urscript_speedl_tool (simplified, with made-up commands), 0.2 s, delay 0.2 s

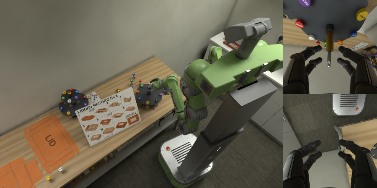R 594 1176 1138, 0 100 0, -90 0 -44, 46, tips 18 -31 146, 18 31 147, -18 31 147, -18 -31 147. L 111 1131 960, -52 73 45, -65 0 -76, 43, tips 18 30 146, 18 -29 147, -18 -29 147, -18 29 146. Base. Camera 1324, 3 79 61, 100 -4 0

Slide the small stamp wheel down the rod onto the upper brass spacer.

right: speedl(in_tool([0.002, 0.000, -0.001, 0.00, 0.00, 0.00]), a=5)
right: rq_move(162)
right: set_thumb([0.000, 0.000, 0.000])
right: set_index([0.000, 0.000, 0.000])
right: set_middle([0.000, 0.000, 0.000])
right: set_ring([0.000, 0.000, 0.000])
left: speedl(in_tool([0.085, -0.096, -0.063, 0.13, 0.13, 0.11]), a=5)
left: rq_move(159)
left: set_thumb([0.000, 0.000, 0.000])
left: set_index([0.000, 0.000, 0.000])
left: set_middle([0.000, 0.000, 0.000])
left: set_ring([0.000, 0.000, 0.000])
set_base([0.000, 0.000, 0.00])
